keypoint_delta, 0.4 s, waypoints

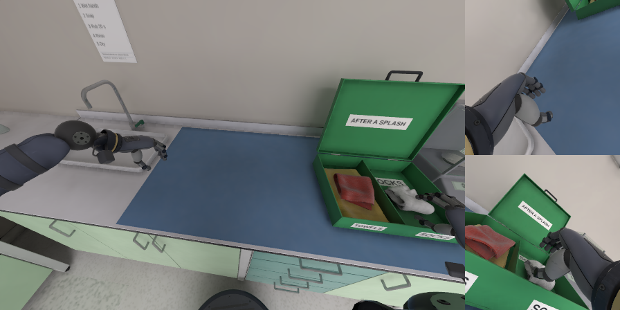R 604 463 246, 11 65 75, 9 -76 64, 49, tips 15 15 125, 21 79 126, 4 79 126, -13 80 121, -28 82 109. L -278 401 393, 10 99 10, -68 14 -72, 45, tips 15 -17 124, 21 -77 125, 4 -77 126, -13 -78 122, -28 -80 109. Base. Head -6 43. Camera 1477, 0 68 73, 100 0 0

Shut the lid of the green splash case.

R500414534498509480499529482t500504500i500497500m500498500r500498500l500498500 L500500500496501497502500503t500500500i500500500m500500500r500501500l500500500 B500500500
